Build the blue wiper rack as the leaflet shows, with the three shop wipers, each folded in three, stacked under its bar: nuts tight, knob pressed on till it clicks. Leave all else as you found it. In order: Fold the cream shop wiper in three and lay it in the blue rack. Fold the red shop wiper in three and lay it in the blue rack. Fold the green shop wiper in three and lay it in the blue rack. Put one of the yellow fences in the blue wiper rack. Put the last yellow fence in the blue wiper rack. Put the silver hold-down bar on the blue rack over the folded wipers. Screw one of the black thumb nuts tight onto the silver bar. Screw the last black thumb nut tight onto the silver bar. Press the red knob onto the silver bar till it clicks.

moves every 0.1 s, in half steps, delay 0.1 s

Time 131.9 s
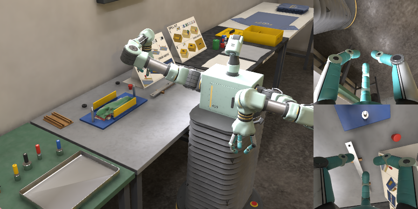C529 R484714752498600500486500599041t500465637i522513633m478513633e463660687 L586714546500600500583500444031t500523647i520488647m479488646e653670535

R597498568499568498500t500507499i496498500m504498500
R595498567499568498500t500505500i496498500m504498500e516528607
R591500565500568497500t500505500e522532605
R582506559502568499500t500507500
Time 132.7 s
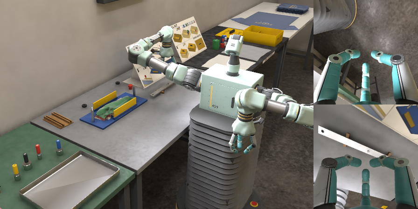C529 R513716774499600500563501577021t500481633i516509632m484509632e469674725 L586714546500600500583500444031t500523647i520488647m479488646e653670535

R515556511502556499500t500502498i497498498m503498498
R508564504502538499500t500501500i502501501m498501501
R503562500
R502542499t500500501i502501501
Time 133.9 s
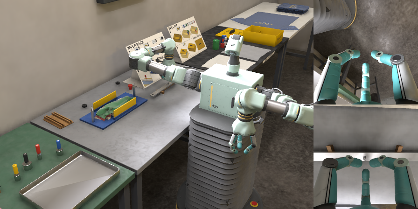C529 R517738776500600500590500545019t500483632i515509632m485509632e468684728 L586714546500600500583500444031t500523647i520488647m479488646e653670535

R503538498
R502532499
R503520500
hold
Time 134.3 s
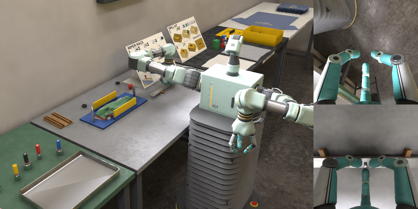C529 R517746776500600500590500544018t500483632i514509632m485508632e468685727 L586714546500600500583500444031t500523647i520488647m479488646e653670535

hold
Rt500504501i497498501m503498501
R503500500m504498500
Rt500504500i496497500
R503502500t500504500i496497500m504498500
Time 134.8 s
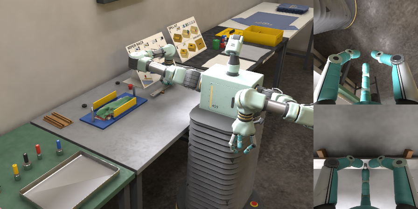C529 R517746776500600500590500545013t500486632i513508633m487507633e468685727 L586714546500600500583500444031t500523647i520488647m479488646e653670535

Rt500504500i496497500m504498500
R503502500t500501501i496498501
Rt500498500i501500500
Rt500504497i494497496m505497496
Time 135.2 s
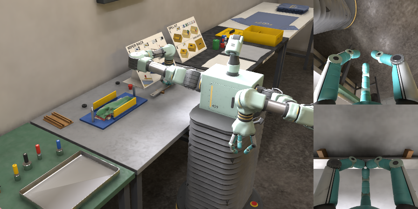C529 R517746776500600501590500545005t500489633i509505633m491505633e468685727 L586714545500600500583500444031t500523647i520488647m479488646e653670535

Rt500509493i488493490m511494490
Rt500513491i484491486m515491486
R503498500
R503484500
R503466500
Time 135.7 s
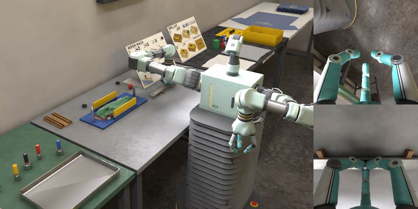C529 R518746776500600500590500545003t500489631i508504631m492504631e468685727 L586714546500600500583500444031t500523647i520488647m479488646e653670535

R501450502
R502444499
R503446500
R503448500
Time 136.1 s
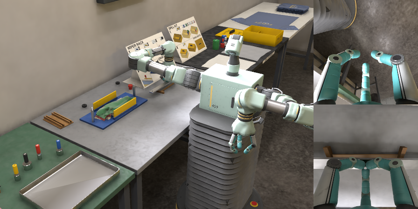C529 R517740776500600500590500544003t500490631i508505631m492504631e468684727 L586714546500600500583500444031t500523647i520488647m479488646e653670535

R503450500
R503448500e505486504
R503448500
R503448500
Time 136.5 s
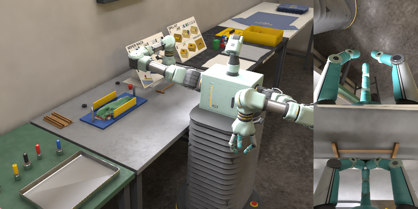C529 R518731776500600500590500544003t500490631i508505631m492504631e469683728 L586714546500600500583500444031t500523647i520488647m479488646e653670535

R503448500
R503450500500498500500
R499454496500490500500
R497460490498480501500
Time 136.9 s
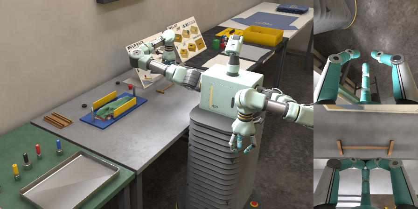C529 R517722775500600500589500545003t500490631i508505631m492504631e470681729 L586714546500600500583500444031t500523647i520488647m479488646e653670535

R491466481498468501500
R488472474500458500500
R483480466500452500500
R479488461500450500500
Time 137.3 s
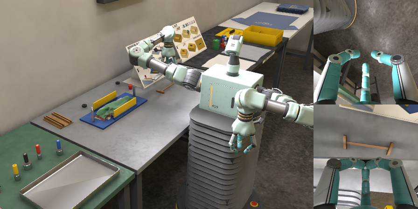C529 R516716772500600500580500560003t500490631i508505631m492504631e469676725 L586714546500600500583500444031t500523647i520488647m479488646e653670535

R475494456500450500500
R476496453500450500500
R475496452498452501500
R474496450498452501500
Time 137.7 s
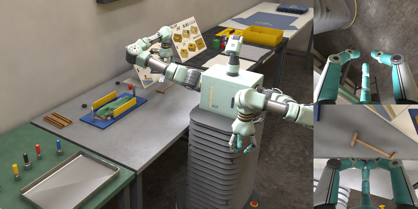C529 R511715765500600500557500582003t500490631i508505631m492504631e465670714 L586714546500600500583500444031t500523647i520488647m479488646e653670535

R474496450500450500500
R475496452500450500500e494466423
R475496452500450500500
R475494452498452501500
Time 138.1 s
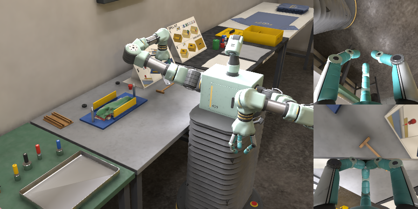C529 R506715755500600500529500596003t500490631i508505631m492504631e463664701 L586714546500600500583500444031t500523647i520488647m479488646e653670535

R475494452500452500500
R475496452500450500500
R473496453500450500500
R475496452498450501500
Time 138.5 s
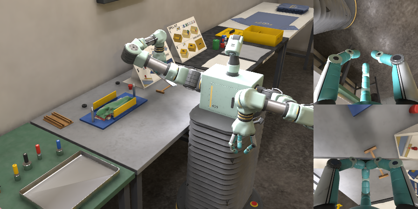C529 R501715746500600500498500600003t500490631i508505631m492504631e464659688 L586714546500600500583500444031t500523647i520488647m479488646e653670535

R475496452498452501500
R474496450498452501500i486490487e516476424
R475496452500450500500e519478424
R473494453500450500500e522478425
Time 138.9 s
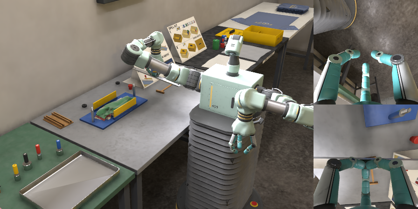C529 R495715737500600500467500594003t500490631i508505631m492504631e465656675 L586714546500600500583500444031t500523647i520488647m479488646e653670535

R475496452500450500500e524482428
R475496452500452500500e527484428
R475496452498452501500
R473496453500450500500
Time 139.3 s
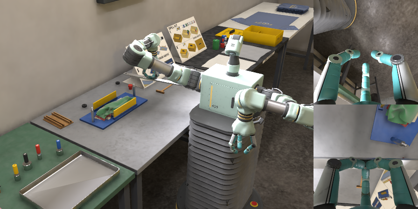C529 R490715728500600500439500579003t500490631i508505631m492504631e470652662 L586714546500600500583500444031t500523647i520488647m479488646e653670535

R471496454498450501500
R470496455500450500500
R466496460498452501500
R463496463500450500500
